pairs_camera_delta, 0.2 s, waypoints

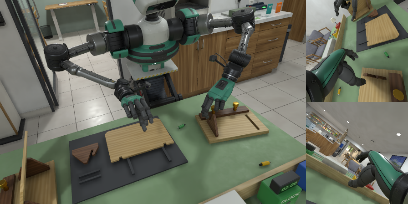R -24 75 711, 37 89 -28, 18 -36 -91, 75, tips 15 2 125, 24 92 126, 6 92 125, -10 40 66, -22 39 60. L 243 31 858, 5 80 60, 75 -43 50, 77, tips 15 -1 124, 24 -93 125, 7 -93 125, -10 -40 66, -22 -39 59. Base. Camera 665, -8 -83 -55

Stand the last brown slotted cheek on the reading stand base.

R: position x=+0 y=+0 z=+0 grip=+1 thumb thumb_x=+0 thumb_y=+0 thumb_z=+0 index index_x=+0 index_y=+0 index_z=+0 middle middle_x=+0 middle_y=+0 middle_z=+0 ring ring_x=+0 ring_y=+0 ring_z=-1 little little_x=+0 little_y=+0 little_z=-1 | L: position x=-7 y=+4 z=-6 rotation rx=-0.9 ry=-7.9 rz=-5.8 grip=+1 thumb thumb_x=+0 thumb_y=+0 thumb_z=+0 index index_x=+0 index_y=+0 index_z=+0 middle middle_x=+0 middle_y=+0 middle_z=+0 ring ring_x=+0 ring_y=+0 ring_z=+0 little little_x=+1 little_y=+0 little_z=+0 | base forward=+0 left=+0 turn_left=+0.0
